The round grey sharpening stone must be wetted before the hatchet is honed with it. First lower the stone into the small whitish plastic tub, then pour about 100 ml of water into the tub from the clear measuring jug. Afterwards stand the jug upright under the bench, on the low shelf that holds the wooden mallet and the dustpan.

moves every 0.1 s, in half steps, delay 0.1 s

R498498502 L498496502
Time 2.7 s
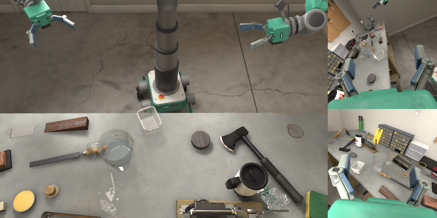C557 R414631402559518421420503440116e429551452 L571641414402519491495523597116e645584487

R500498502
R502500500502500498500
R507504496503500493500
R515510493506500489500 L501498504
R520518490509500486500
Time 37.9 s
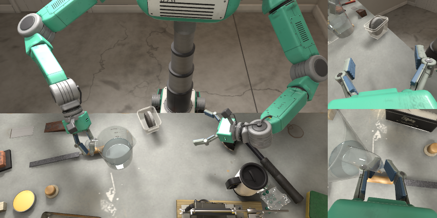C557 R436695332527574438404524486011e379654440 L535699357415541534537499593116e638671403

R505478504
R504486503499502494500
R502494504
hold
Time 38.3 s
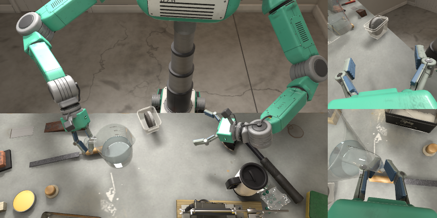C557 R436693332528574438404525488011e379654439 L535699357415541534537499593116e638671403

R505490504
R509480509500496500500
R515468515499492503500
R520458521497490508500
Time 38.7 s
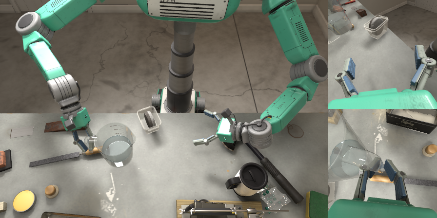C557 R437690333527574439404523485011e378652439 L535699357415541534537499593116e638671403

R525450525498488513500
R527444529497486515500
R524444533496486518500
R518450538498486522500e502484490
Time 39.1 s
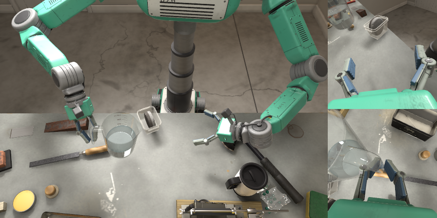C557 R442680339522576439403508475011e377647438 L535699357415541534537499593116e638671403

R509458543496486522500
R503466544496488522500
R497472545494490523500
R498476544494490523500
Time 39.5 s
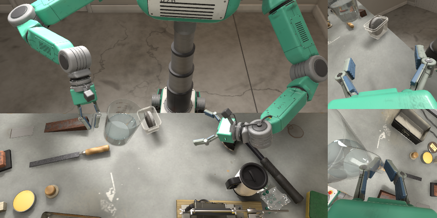C557 R442673348512577438407487467011e375643439 L535699357415541534537499593116e638671403

R497480542494490523500
R499484537496492522500
R500486530495494521500
R503492523495496521500
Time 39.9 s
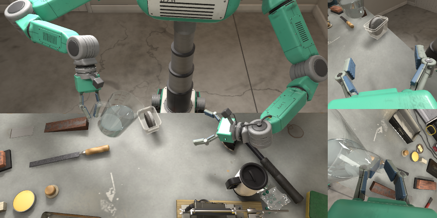C557 R441671355501576435413468462011e374641441 L535699357415541534537499593116e638671403

R507494517496498518500
R511496512495498516500
R512498510497500515500
R513500507496500514500e519512476
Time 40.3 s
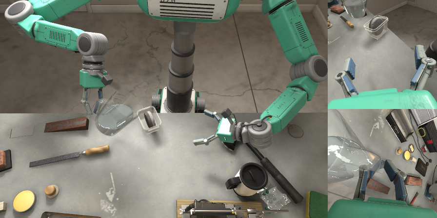C557 R443672357490572432420454463011e376641438 L535699357415541534537499593116e638671402

R512498505495500512500e517512480
R513498507497500511500e517508480
R510494506497500508500e514504484
R510494506497500508500e514504484
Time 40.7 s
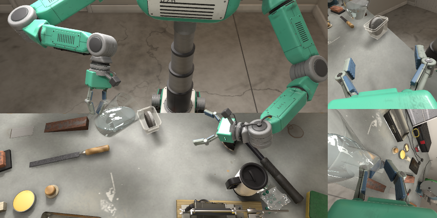C557 R444672358483569430425445464011e379643434 L535699357415541534537499593116e638671402

R510494506499500507500e512506485
R510494506498500505500e511504487
R510494506498500505500
R507492505498500505500
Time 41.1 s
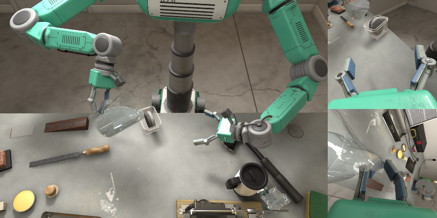C557 R446672358479567428428440465011e381644431 L535699357415541534537499593116e638671403

R507490505498500505500
R507490505497500504500
R507492505499500503500
R505492504501500502500
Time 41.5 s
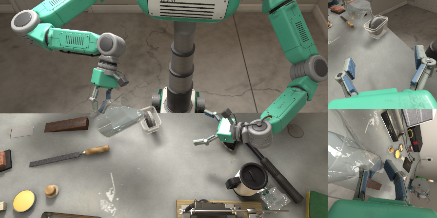C557 R447672359476565428431436466011e382644429 L535699357415541534537499593116e638671403

hold
R504494503500500500500
hold
hold
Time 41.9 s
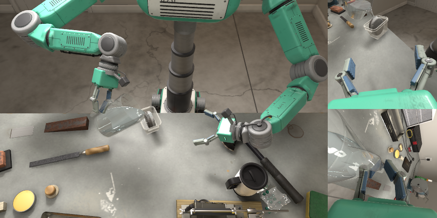C557 R447672358475565428432436466011e383644429 L535699357415541534537499593116e638671403

R502492504500500500500
hold
R503494505
hold
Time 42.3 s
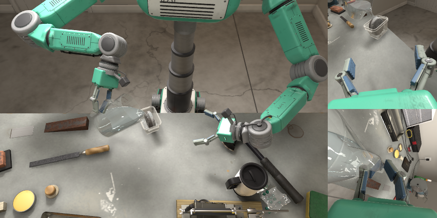C557 R447672359475564428432435466011e383644429 L535699357415541534537499593116e638671403

hold
hold
hold
hold
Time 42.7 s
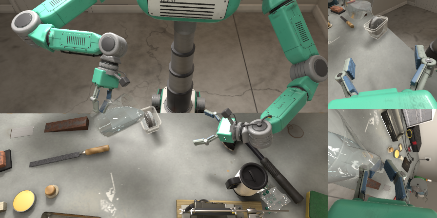C557 R447672359475564428432435466011e383644429 L535699357415541534537499593116e638671403

hold
hold
hold
hold
